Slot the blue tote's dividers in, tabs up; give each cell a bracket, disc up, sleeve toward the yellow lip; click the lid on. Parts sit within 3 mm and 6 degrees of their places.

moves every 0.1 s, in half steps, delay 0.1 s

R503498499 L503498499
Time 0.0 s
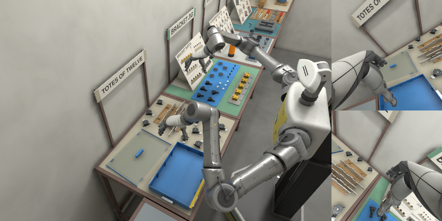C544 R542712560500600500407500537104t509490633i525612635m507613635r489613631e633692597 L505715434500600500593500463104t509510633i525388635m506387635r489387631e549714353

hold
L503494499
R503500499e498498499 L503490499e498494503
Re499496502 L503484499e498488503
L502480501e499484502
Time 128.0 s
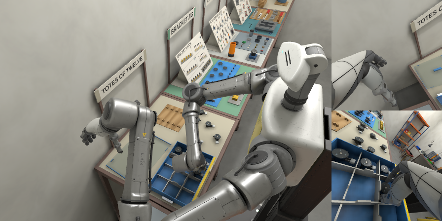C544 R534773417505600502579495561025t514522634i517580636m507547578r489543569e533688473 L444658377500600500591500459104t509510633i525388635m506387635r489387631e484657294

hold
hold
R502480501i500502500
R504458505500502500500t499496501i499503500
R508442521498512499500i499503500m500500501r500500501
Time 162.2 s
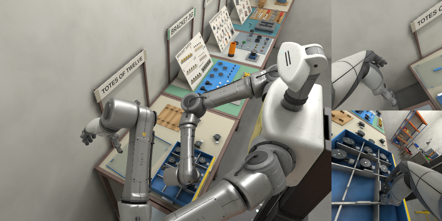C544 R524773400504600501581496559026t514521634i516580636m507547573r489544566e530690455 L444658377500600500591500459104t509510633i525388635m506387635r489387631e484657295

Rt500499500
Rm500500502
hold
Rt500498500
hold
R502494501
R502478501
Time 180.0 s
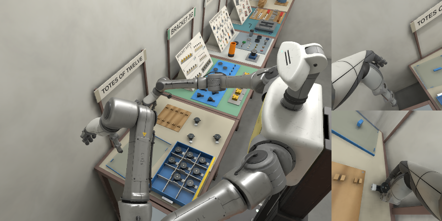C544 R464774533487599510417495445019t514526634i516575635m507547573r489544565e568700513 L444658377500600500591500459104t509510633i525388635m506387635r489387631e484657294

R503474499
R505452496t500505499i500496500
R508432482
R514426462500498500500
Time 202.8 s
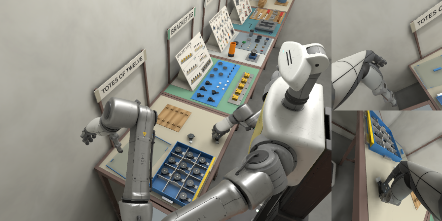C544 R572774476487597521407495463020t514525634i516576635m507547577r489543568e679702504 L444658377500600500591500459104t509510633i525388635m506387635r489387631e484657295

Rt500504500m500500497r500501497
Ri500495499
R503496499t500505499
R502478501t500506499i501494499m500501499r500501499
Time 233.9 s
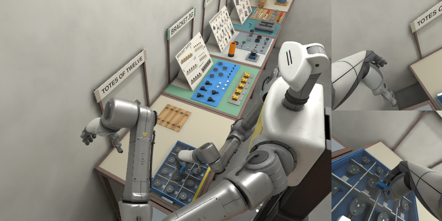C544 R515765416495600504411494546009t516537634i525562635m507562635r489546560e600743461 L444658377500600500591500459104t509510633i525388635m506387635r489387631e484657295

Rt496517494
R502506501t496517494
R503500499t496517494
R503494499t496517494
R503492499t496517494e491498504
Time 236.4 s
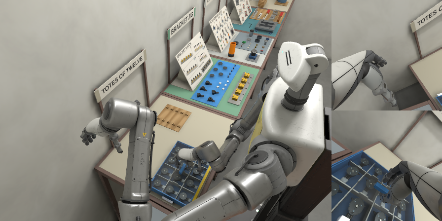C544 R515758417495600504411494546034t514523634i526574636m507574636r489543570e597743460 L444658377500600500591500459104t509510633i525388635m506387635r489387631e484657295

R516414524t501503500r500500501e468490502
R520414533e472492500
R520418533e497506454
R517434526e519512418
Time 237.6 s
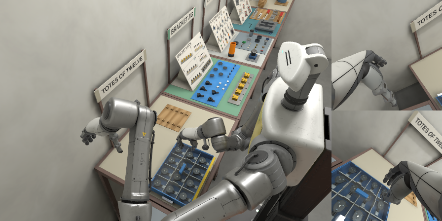C544 R520733425496600504411494546030t515527634i526574636m507574636r489543571e597744446 L444658377500600500591500459104t509510633i525388635m506387635r489387631e484657295

hold
hold
hold
hold
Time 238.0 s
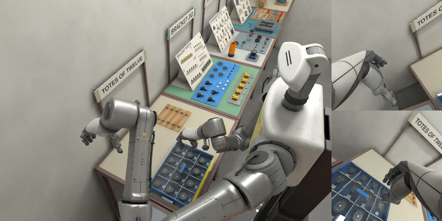C544 R520733425496600504411494546030t515527634i526574636m507574636r489543571e597744446 L444658377500600500591500459104t509510633i525388635m506387635r489387631e484657295

hold
hold
hold
hold
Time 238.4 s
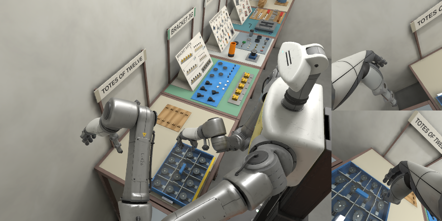C544 R520733425496600504411494546030t515527634i526574636m507574636r489543571e597744446 L444658377500600500591500459104t509510633i525388635m506387635r489387631e484657295

done
